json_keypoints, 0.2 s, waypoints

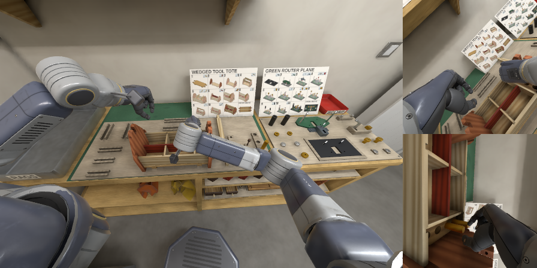R 513 81 163, 49 -48 -73, 66 75 -5, 15, tips 15 26 124, 15 68 126, 7 44 71, -10 41 63, -22 40 57. L 448 250 312, 17 -2 -98, -98 13 -17, 5, tips 15 -32 124, 16 -62 126, 6 -43 74, -10 -41 66, -21 -39 60. Base. Head 9 49. Camera 111 14 621, 65 10 -75, 15 -99 0
{"right": {"points": [454.3, 138.8, 250.7, 501.0, 68.2, 163.9, 524.3, 94.3, 162.2], "thumb": [15.1, 26.2, 124.1], "index": [15.4, 68.1, 125.6], "middle": [6.6, 44.3, 71.0], "ring": [-10.2, 41.2, 62.7], "little": [-21.9, 39.6, 57.2]}, "left": {"points": [427.1, 252.7, 430.2, 435.7, 251.9, 309.9, 460.3, 248.6, 314.3], "thumb": [15.3, -32.4, 124.3], "index": [15.5, -61.8, 125.7], "middle": [6.3, -43.5, 74.2], "ring": [-10.0, -40.6, 65.8], "little": [-21.3, -38.9, 59.5]}, "base": [0.0, 0.0, 0.000], "head": [0.151, 0.850]}

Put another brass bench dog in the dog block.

{"right": {"points": [469.9, 142.5, 287.8, 516.8, 71.5, 201.0, 542.4, 100.3, 199.8], "thumb": [15.2, 23.7, 124.9], "index": [15.3, 70.7, 125.5], "middle": [6.6, 44.3, 73.0], "ring": [-10.2, 41.2, 64.7], "little": [-21.4, 39.0, 58.5]}, "left": {"points": [427.0, 252.8, 430.3, 435.4, 252.1, 309.9, 460.4, 248.7, 314.4], "thumb": [14.7, -32.1, 124.4], "index": [15.4, -61.2, 125.5], "middle": [6.3, -43.8, 74.0], "ring": [-9.9, -40.4, 65.1], "little": [-21.4, -39.3, 59.1]}, "base": [-0.1, 0.0, 0.000]}
